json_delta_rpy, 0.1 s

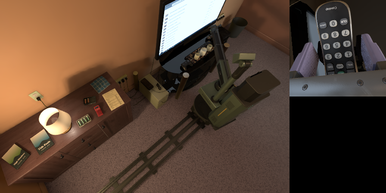R 817 -508 598, 13 -56 -82, -97 -23 0, 74. Base. Camera -394 1176 2093, 43 -21 -88, -43 -90 1

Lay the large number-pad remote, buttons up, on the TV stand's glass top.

{"arm": {"position": {"x": -0.3, "y": 0.1, "z": 10.8}, "rotation": {"roll": -0.2, "pitch": 0.0, "yaw": 0.0}}}
